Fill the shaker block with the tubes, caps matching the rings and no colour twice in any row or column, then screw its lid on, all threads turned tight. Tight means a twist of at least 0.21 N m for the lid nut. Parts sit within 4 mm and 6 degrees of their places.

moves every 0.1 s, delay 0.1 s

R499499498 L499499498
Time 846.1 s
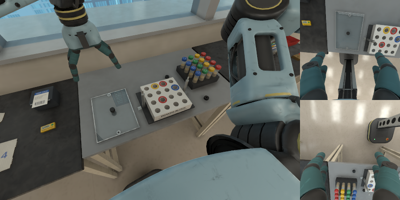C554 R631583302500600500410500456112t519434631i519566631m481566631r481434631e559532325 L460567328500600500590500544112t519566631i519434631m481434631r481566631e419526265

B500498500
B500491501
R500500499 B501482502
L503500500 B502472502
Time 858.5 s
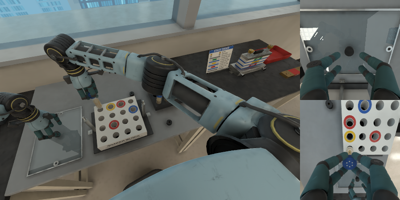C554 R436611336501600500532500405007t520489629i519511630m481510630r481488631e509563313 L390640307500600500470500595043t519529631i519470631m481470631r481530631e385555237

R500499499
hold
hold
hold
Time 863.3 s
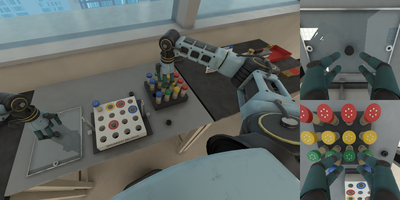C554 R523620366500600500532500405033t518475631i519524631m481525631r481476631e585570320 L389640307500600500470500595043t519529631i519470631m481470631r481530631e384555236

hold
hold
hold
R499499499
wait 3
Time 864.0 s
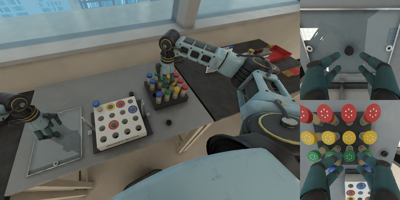C554 R523620366500600500532500405033t518475631i519524631m481525631r481476631e585570320 L389640307500600500470500595043t519529631i519470631m481470631r481530631e384555236

R501509500t500505500i500495500m500495500r500505500
R502517501
R502522501t500505500i500495500r500505500
R502519500t500505500i500495500m500495500r500505500
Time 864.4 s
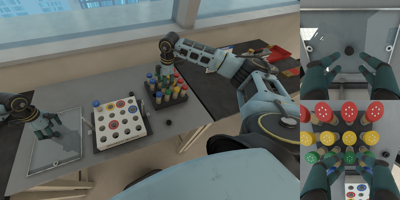C554 R523624366500600500532500405025t518479631i519521631m481521631r481479631e585571320 L389640307500600500470500595043t519529631i519470631m481470631r481530631e384555236

R501512499t500505500i500495500m500495500r500505500
Rt500505500i500495500m500495500r500505500
Rt500505500i500495500m500495500r500505500
R500500499t500505500i500495500m500495500r500505500
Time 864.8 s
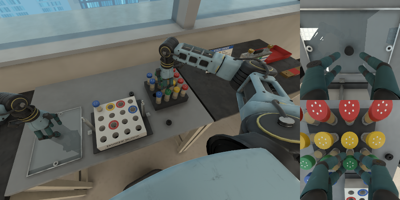C554 R524628366500600500532500405015t518485631i519516631m481516631r481484631e585572320 L389640307500600500470500595043t519529631i519470631m481470631r481530631e384555236

Rt500501500i500499500m500499500r500501500
R500499499t500505498i500492497m500493497r500508497
R500490499t500509495i500485493m500485493r500515493
R500478499t500512494i500480491m500480491r500520491
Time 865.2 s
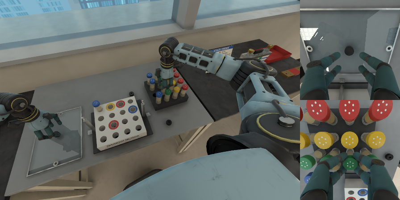C554 R524628366500600500532500405011t518487631i519514631m481515631r481486631e585572320 L389640307500600500470500595043t519529631i519470631m481470631r481530631e384555236

R499460498m500482492
R496447495t500511496m500482492
R488441490t500508497i500486494m500485494r500515494
R479441484t500510496i500484492m500484492r500517492
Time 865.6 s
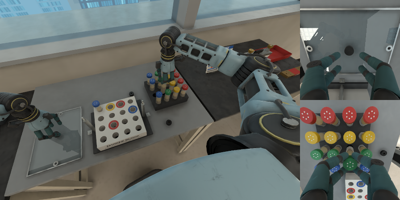C554 R523615366500600501532501405006t519489630i519512630m481513630r481488630e585569320 L389640307500600500470500595043t519529631i519470631m481470631r481530631e384555236

R471447477i500483492m500483492
R464456472t499510496r500518491e475482513
R457474466e475480512
R452491463e470484512
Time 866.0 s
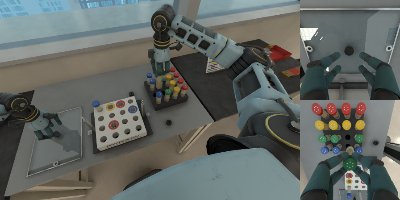C554 R513598358500600501532501405005t520490630i519511630m481512630r481488630e580565324 L389641307500600500470500595043t519529631i519470631m481470631r481530631e384555236

R448504460
R447510459
R446512459
R447513459
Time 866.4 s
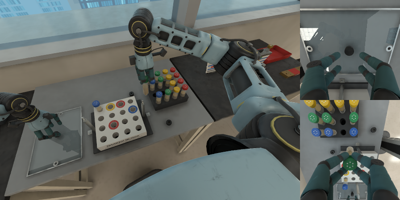C554 R496599346501600501532500405005t519490630i519511630m481512630r481488630e569561328 L389640307500600500470500595043t519529631i519470631m481470631r481530631e384555236

R447513459
R447513458
R447512458
R447512459
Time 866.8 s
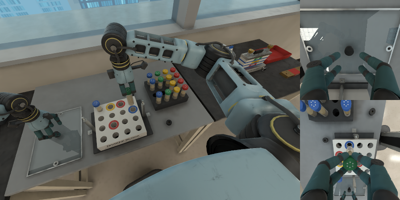C554 R475604331501600501532500405005t519490630i519511630m481512630r481488630e549564329 L390640307500600500470500595043t519529631i519470631m481470631r481530631e384555236

R447512459
R447512460
R449512461
R452511462
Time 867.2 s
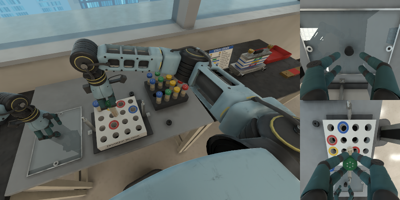C554 R459608320501600500532500405005t519490630i519511630m481512630r481488630e536565327 L390641307500600500470500595043t519529631i519470631m481470631r481530631e384555236

R460509468
R470506476
R483503486
hold
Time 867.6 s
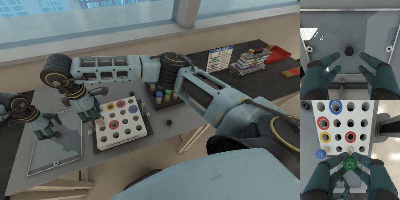C554 R446611310501600500532500405005t519490630i519511630m481512630r481488630e521566321 L390641307500600500470500595043t519529631i519470631m481470631r481530631e385555237

Rt499505498i500489495m500489495r500512495
hold
R501500500500500501500
hold
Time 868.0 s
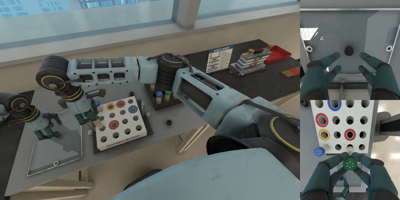C554 R444611309501600500532500405006t519490630i519512630m481513630r481488631e519566320 L390641307500600500470500595043t519529631i519470631m481470631r481530631e384555237

hold
R503509501
R505519502
R505532502
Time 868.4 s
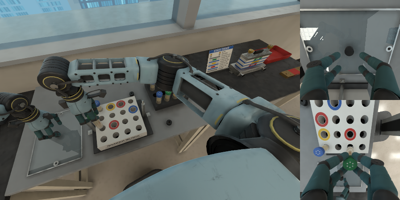C554 R445612309500600500532500405006t519490630i519512630m481513630r481488631e520566320 L390641307500600500470500595043t519529631i519470631m481470631r481530631e384555237

R504538501
R502536500
R502528499t499507497i500487494m500486494r500514494
R502517499t499509496i500485493m500484493r500516492
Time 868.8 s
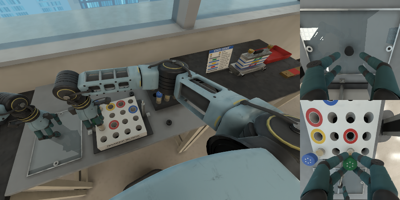C554 R445624310500600500532500405006t519490630i519512630m481513630r481488631e521571320 L390641307500600500470500595043t519529631i519470631m481470631r481530631e384555237

Rt499507497i500487494m500486494r500514493
Rt499506498i500489496m500488496r500512495
Ri500489495
hold
Rm500488495
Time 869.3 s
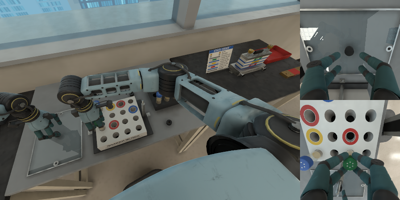C554 R445628310500600500532500405006t519490630i519512630m481513630r481488630e521573320 L390641307500600500470500595043t519529631i519470631m481470631r481530631e384555237

hold
hold
R502499500
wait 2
R502498500t499504498i500491496m500490496r500511496
R502495500t499497500i500499499m500499499r500502499
R503485500t499489501i500509501m500508500r500492500
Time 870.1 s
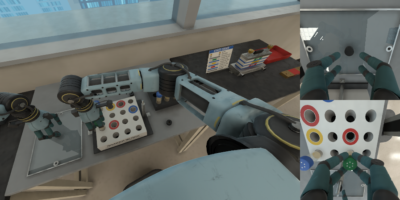C554 R446627310500600500532500405006t519489630i519512630m481513630r481487631e522573320 L390641307500600500470500595043t519529631i519470631m481470631r481530631e384555237

R505475502t499487501i500512501m500511501r500489500
R514470508t500487501i500513501m500512501r500488500
R526471516t500494500i500508500r500493500
R540478527t500499500i500503500m500503500
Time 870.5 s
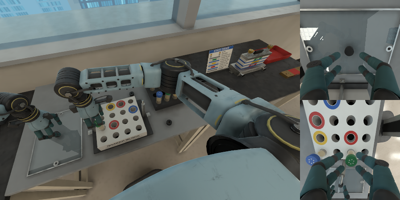C554 R448620311500600501532501405032t518475631i519523631m481523631r481477631e523570321 L390641307500600500470500595043t519529631i519470631m481470631r481530631e384555237

R552485535
R559491539
R561493541
R561494541
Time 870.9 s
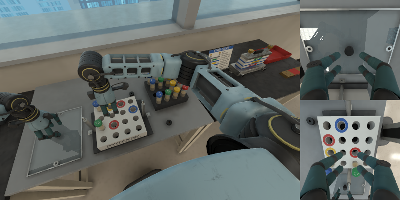C554 R464615322499600501532501405033t518476631i519525631m481525631r481475631e538568327 L390641307500600500470500595043t519529631i519470631m481470631r481530631e384555236

R561495540
R562497540
R562499540
R562500541
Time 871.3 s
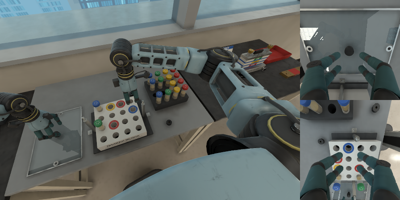C554 R484613336499600501532501405033t518476631i519525631m481525631r481475631e558567329 L390641307500600500470500595043t519529631i519470631m481470631r481530631e384555236

R561501541
R561504541500500499500
R560507540
R560510539
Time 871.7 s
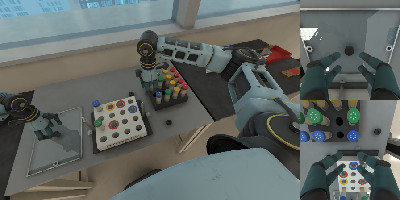C554 R504614349499600500532500405033t518476631i519525631m481525631r481475631e575566325 L389640307500600500470500595043t519529631i519470631m481470631r481530631e384555236

R559511539
R558511539
R555511537
R547509531
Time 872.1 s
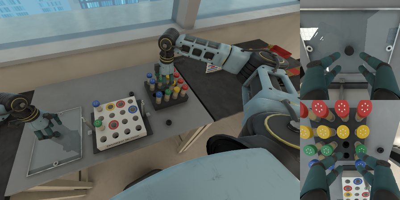C554 R524618362500600500532500405033t518476631i519525631m481525631r481475631e587565320 L389640307500600500470500595043t519529631i519470631m481470631r481530631e384555236

R536507523
R522504513
hold
hold
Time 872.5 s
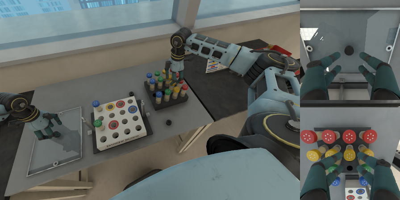C554 R535620370500600500532500405033t518476631i519525631m481525631r481475631e591564317 L389640307500600500470500595043t519529631i519470631m481470631r481530631e384555236

hold
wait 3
R499499498
R498499498
hold
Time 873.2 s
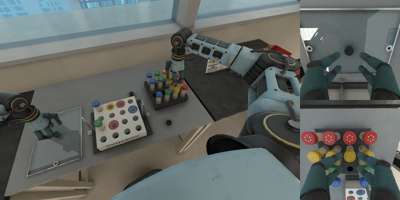C554 R536620370500600500532500405033t518476631i519525631m481525631r481475631e591564317 L389640307500600500470500595043t519529631i519470631m481470631r481530631e384555236

hold
hold
hold
R502509500t500505500i500495500m500495500r500504500
R503517500
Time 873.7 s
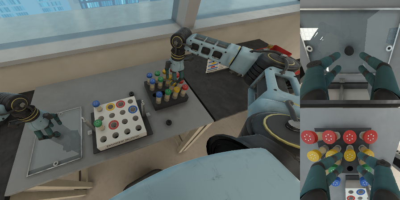C554 R535620370500600500532500405033t518476631i519525631m481525631r481475631e591564317 L389640307500600500470500595043t519529631i519470631m481470631r481530631e384555236

R503521500t500505500i500495500m500495500r500504500
R502518500t500505500i500495500m500495500r500504500
R501512499t500505500i500495500m500495500r500504500
Rt500505500i500495500m500495500r500504500
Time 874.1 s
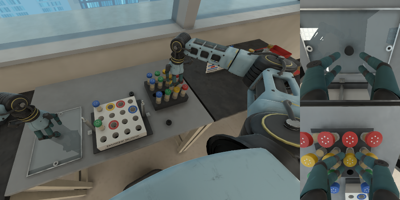C554 R536626370500600500532500405022t518482631i519519631m481519631r481479631e591566317 L389640307500600500470500595043t519529631i519470631m481470631r481530631e384555236

Rt500505500i500495500m500495500r500504500
R500500499t500505500i500495500m500495500r500504500
R500500499t500500499i500499500m500501500r500504500
R500499499t500499500m500501500r500504501
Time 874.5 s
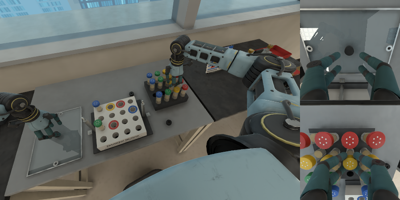C554 R536628371500600500532500405012t518487632i519515631m481515631r481484631e591566317 L389640307500600500470500595043t519529631i519470631m481470631r481530631e384555236

R500489499r500504500
R500476498t500506498i500492497m500491497r500505498
R498457497t500511496i500485494m500484494r500512494
R495443494i500484494m500484494r500512494
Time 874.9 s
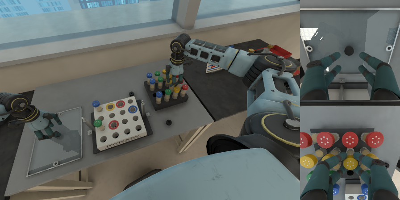C554 R536625370500600500532500405012t518486631i519515631m481516631r481486631e591566317 L389640307500600500470500595043t519529631i519470631m481470631r481530631e384555236

R488436488t500509496i500485494r500513494
R479437480t500510496i500484493m500485494r500514494e489483509
R469445471t500511495i500483492m500483492r500516492e486485510
R460455464t499512495i500482492m500482492
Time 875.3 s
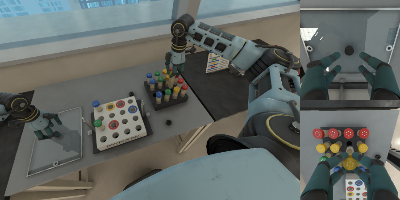C554 R533606368500600501532501405007t519489630i519512631m481512631r481488630e591561318 L389640307500600500470500595043t519529631i519470631m481470631r481530631e384555236

R453468457i500482491
R449478454
R447485452
R446488451e464490516
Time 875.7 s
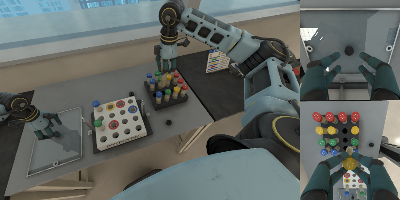C554 R518593355500600501532501405005t519490630i519511630m481512630r481488630e585558322 L389640307500600500470500595043t519529631i519470631m481470631r481530631e384555236

R445491450e461486514 Le500500502
R445492450e459480512 Le500500502
R445497450e453484511
R446501450e451490509
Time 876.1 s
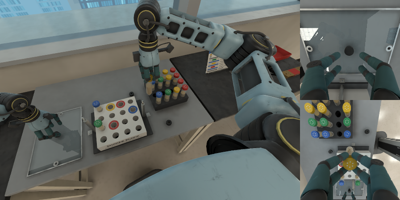C554 R498590338501600501532501405005t519490630i519511630m481512630r481488630e569553328 L389641307500600500470500595043t519529631i519470631m481470631r481530631e384555237

R447510451e448496506
R448518452e448504504 Le502499504
R449525453e446507500
R450527454e445510497
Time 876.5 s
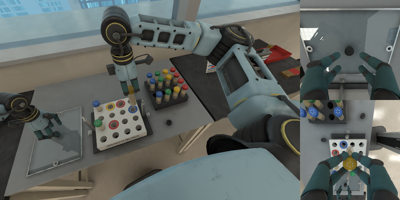C554 R482592324501600501532500405005t519490630i519511630m481512630r481488630e556551330 L390640307500600500470500595043t519529631i519470631m481470631r481530631e384554237

R450529454
R450529454
R451529455
R454528457
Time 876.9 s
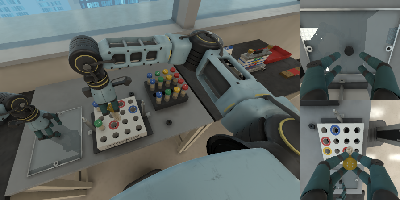C554 R465601310501600500532500405005t519490630i519511630m481512630r481488630e538555328 L390641307500600500470500595043t519529631i519470631m481470631r481530631e384554237

R461523463
R471518471
R483511482
hold
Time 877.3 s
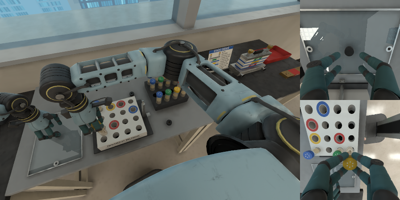C554 R451610298501600500532500405005t519490630i519511630m481512630r481488630e523558323 L390641307500600500470500595043t519529631i519470631m481470631r481530631e385554237

hold
Rt499507498i500488495m500488495r500510496
hold
Rt499507497
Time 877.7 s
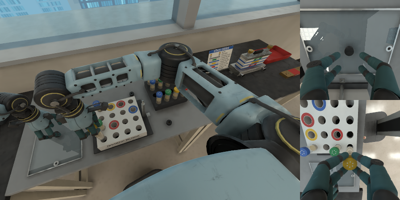C554 R449611296500600500532500405006t519490630i519511630m481512630r481488630e520559322 L390641307500600500470500595043t519529631i519470631m481470631r481530631e384554237

hold
hold
hold
R502499500
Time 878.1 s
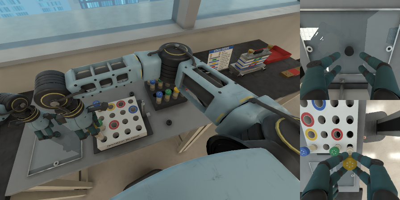C554 R449611296500600500532500405006t519489630i519511630m481512630r481487630e521559322 L390641307500600500470500595043t519529631i519470631m481470631r481530631e385554237

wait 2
R504509500
R506519501
R506532501
R504538501
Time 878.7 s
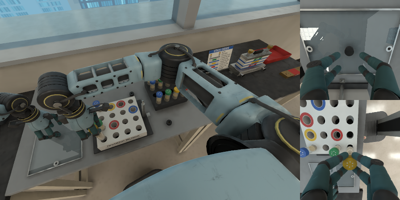C554 R449614296500600500532500405006t519489630i519511630m481512630r481487630e521560322 L390641307500600500470500595043t519529631i519470631m481470631r481530631e385554237

R502536500
R502528499t499509497i500486494m500486494r500513495
R502517499t499510496i500484493m500484493r500515494
Rt499511495i500482491m500482491r500516492
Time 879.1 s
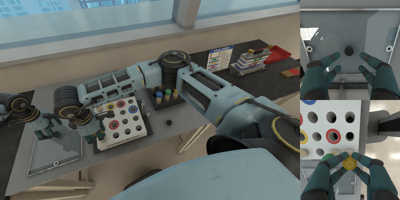C554 R450626296500600500532500405006t519489630i519511630m481512630r481488630e522565322 L390641307500600500470500595043t519529631i519470631m481470631r481530631e385554237

Rt499509496i500485493m500485493r500513494
Rt499507497i500488495m500488495r500511496
hold
hold
R501498500t499506498i500490496m500490496r500509496
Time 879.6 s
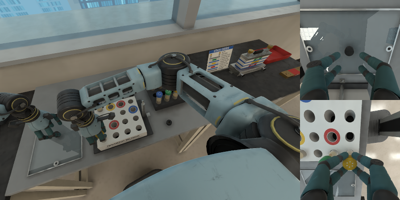C554 R450628296500600500532500405006t519489630i519511630m481512630r481487630e522566322 L390641307500600500470500595043t519529631i519470631m481470631r481530631e385554237

R501495500t499498499i500499498m500499498r500501498
R502486500t499490500i500509500m500509500r500492500
R504477501t499487501i500513501m500512501r500489501
R511471507t499488501i500513501m500513501r500488501
R521471516m500508501r500493501
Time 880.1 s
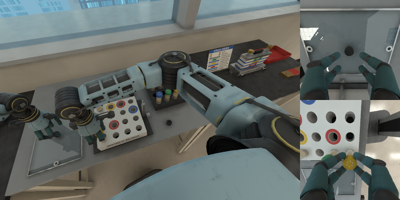C554 R450623297500600500532500405025t518479631i519520631m481520631r481480631e523564322 L390641307500600500470500595043t519529631i519470631m481470631r481530631e385554237

R534477527t500498500i500503500m500503500
R545485536
R552491541
R555494543
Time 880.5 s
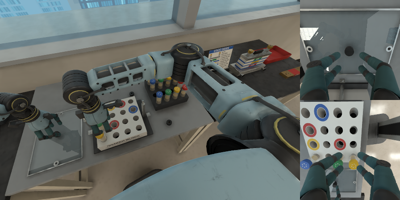C554 R459616304500600500532500405034t518475631i519525631m481525631r481475631e533561327 L390641307500600500470500595043t519529631i519470631m481470631r481530631e385554237

R555495543t500501500
R555495543
R555496543
R555497543
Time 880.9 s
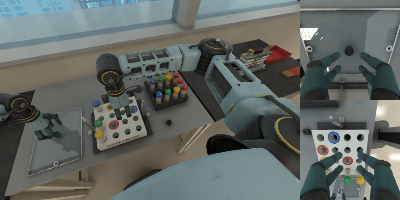C554 R479614320499600500532500405033t518476631i519525631m481524631r481475631e558560330 L390641307500600500470500595043t519529631i519470631m481470631r481530631e384554237

R555499543
R555499543
R554500543
R554502543
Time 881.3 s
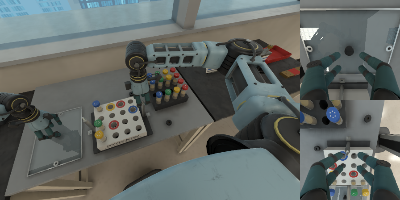C554 R495613332499600500532500405033t518476631i519525631m481524631r481475631e572559327 L389641307500600500470500595043t519529631i519470631m481470631r481530631e384554237

R554504543
R554507543
R554508543
R554508543
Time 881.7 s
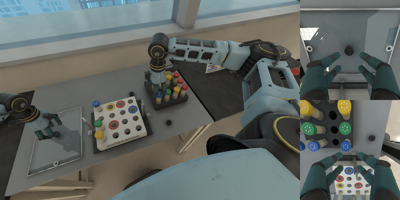C554 R515615348499600500532500405033t518476631i519525631m481524631r481475631e588559320 L389641307500600500470500595043t519529631i519470631m481470631r481530631e384554237

R554508542
R553509542
R551509541
R549508539e507499495
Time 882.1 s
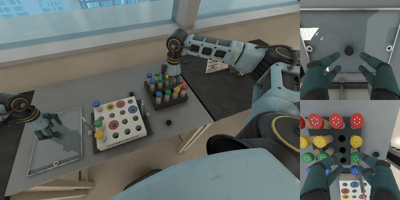C554 R531617361499600500532500405033t518476631i519525631m481524631r481475631e594560316 L389641307500600500470500595043t519529631i519470631m481470631r481530631e384554237

R541507532e503496499
R531505524e501498499
R518502514
hold
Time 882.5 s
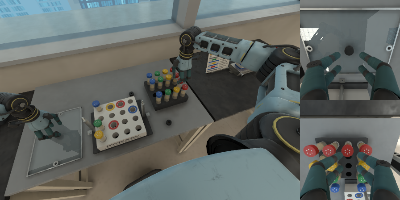C554 R546620372500600500532500405033t518476631i519525631m481524631r481475631e596558314 L389640307500600500470500595043t519529631i519470631m481470631r481530631e384554237

hold
hold
R500499499
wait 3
R499499499
hold
hold
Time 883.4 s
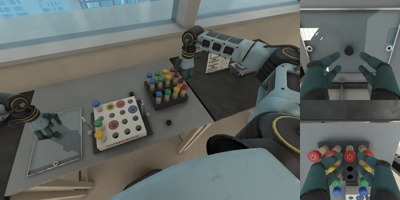C554 R548620374500600500532500405033t518476631i519525631m481524631r481475631e596559314 L389640307500600500470500595043t519529631i519470631m481470631r481530631e384554237

hold
R501509499t500505500i500495500m500496500r500505500
R502517500
R502522500t500505500i500495500m500496500r500505500
